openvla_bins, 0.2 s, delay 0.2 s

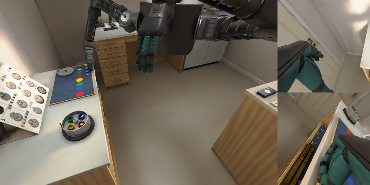R -420 -203 1251, -15 78 61, 31 62 -72, 3, tips 17 33 106, 18 59 108, 7 44 69, -10 41 61. L 31 -105 414, 4 74 67, 42 -62 66, 96, tips 15 12 123, 21 -106 124, 4 -106 125, -13 -107 122. Base. Camera 1537, -4 -74 -67

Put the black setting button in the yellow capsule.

130 141 97 127 144 143 1 128 128 128 128 128 128 128 128 128 128 128 128 128 128 128 128 128 128 255 128 128 128 128 128 128 128 128 128 128 128 128 128 128 128
